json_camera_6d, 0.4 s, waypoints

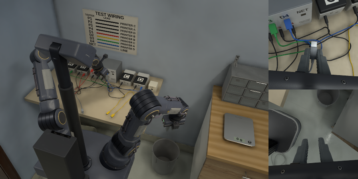R 197 215 1246, -7 60 80, 98 -11 17, 22. L -199 -84 1579, 25 48 84, 75 45 -48, 13. Base. Camera 1116, 3 -75 -66
{"right": {"position": [0.197, 0.215, 1.246], "rotation": [-0.193, -0.792, 0.579, 0.979, -0.113, 0.172], "gripper": 0.022}, "left": {"position": [-0.199, -0.084, 1.579], "rotation": [0.611, -0.753, 0.244, 0.750, 0.452, -0.483], "gripper": 0.013}, "base": [0.000, 0.000, 0.000]}

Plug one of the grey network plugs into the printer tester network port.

{"right": {"position": [0.198, 0.215, 1.246], "rotation": [-0.193, -0.792, 0.579, 0.979, -0.112, 0.173], "gripper": 0.022}, "left": {"position": [-0.172, -0.098, 1.625], "rotation": [0.309, -0.877, 0.367, 0.945, 0.238, -0.226], "gripper": 0.000}, "base": [0.000, 0.000, 0.000]}
